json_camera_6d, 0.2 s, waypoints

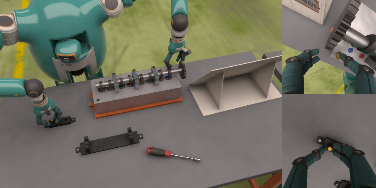R -405 123 1127, 1 62 78, 78 -49 38, 19, tips 0 -19 145, 12 18 146, -12 18 147. L 166 -153 1232, 1 63 78, -79 48 -38, 53, tips 0 37 146, 12 -33 146, -12 -33 147. Base. Camera 991, -1 -62 -78
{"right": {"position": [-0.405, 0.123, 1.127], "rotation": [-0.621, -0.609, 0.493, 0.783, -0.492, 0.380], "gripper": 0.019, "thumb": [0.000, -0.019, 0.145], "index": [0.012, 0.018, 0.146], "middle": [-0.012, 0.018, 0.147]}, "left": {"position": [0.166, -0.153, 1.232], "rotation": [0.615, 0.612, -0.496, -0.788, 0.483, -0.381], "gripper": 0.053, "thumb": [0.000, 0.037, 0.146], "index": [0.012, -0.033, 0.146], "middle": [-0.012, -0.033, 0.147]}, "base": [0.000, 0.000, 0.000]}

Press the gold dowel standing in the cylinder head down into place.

{"right": {"position": [-0.405, 0.123, 1.128], "rotation": [-0.622, -0.610, 0.492, 0.783, -0.492, 0.380], "gripper": 0.020, "thumb": [0.000, -0.019, 0.145], "index": [0.012, 0.018, 0.146], "middle": [-0.012, 0.018, 0.147]}, "left": {"position": [0.169, -0.156, 1.233], "rotation": [0.618, 0.612, -0.494, -0.787, 0.488, -0.378], "gripper": 0.038, "thumb": [0.000, 0.025, 0.144], "index": [0.012, -0.033, 0.146], "middle": [-0.012, -0.032, 0.147]}, "base": [0.000, 0.000, 0.000]}
